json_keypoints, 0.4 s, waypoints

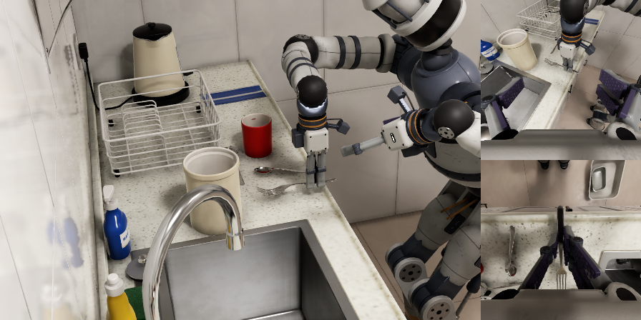R 387 45 821, -1 1 -100, 2 100 1, 9. L 334 230 1014, 39 -76 -52, -90 -44 -3, 120. Camera 796 1392 1724, -15 -85 -51, -98 21 -7
{"right": {"points": [388.4, 43.7, 941.0, 386.9, 30.6, 820.9, 387.3, 59.3, 821.2]}, "left": {"points": [287.1, 321.0, 1077.0, 271.2, 199.1, 1012.4, 396.6, 261.1, 1016.1]}}

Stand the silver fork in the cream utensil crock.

{"right": {"points": [421.5, -15.7, 1016.8, 395.9, 1.6, 900.4, 401.1, 20.8, 903.9]}, "left": {"points": [287.1, 320.7, 1077.1, 271.1, 198.8, 1012.4, 396.6, 260.9, 1016.1]}}
